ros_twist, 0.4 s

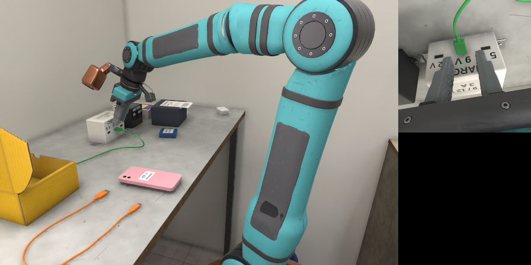R 524 -261 936, 40 -5 -92, 12 99 0, 29. Base. Camera 109 602 1248, 15 -92 -36, -99 -17 1

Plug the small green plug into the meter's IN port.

twist: {linear: {x: 0.018, y: 0.117, z: 0.045}, angular: {x: 0.01, y: -0.07, z: 0.65}}
gripper: {position: 0.029}
cmd_vel: {linear: {x: 0.000, y: 0.000}, angular: {z: 0.000}}
